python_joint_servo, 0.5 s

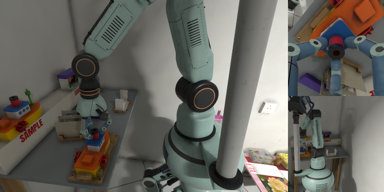R joints -19 5 127 -5 38 4, 321 117 121, 1 1 -100, 95 31 1, 32, tips 0 -24 147, 21 12 147, -21 12 146. Torso joints 221. Base. Camera 111 515 495, 8 -88 -46, -99 -11 5
arm.servo_j([-0.334, 0.080, 2.220, -0.082, 0.670, 0.077])
arm.gripper.move(0.032)
arm.move_thumb(0.000, -0.024, 0.147)
arm.move_index(0.021, 0.012, 0.147)
arm.move_middle(-0.021, 0.012, 0.146)
torso.move(0.221)
base.move(0.000, 0.000, 0.000)

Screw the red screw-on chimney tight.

arm.servo_j([-0.333, 0.080, 2.220, -0.081, 0.669, -1.027])
arm.move_middle(-0.020, 0.011, 0.146)
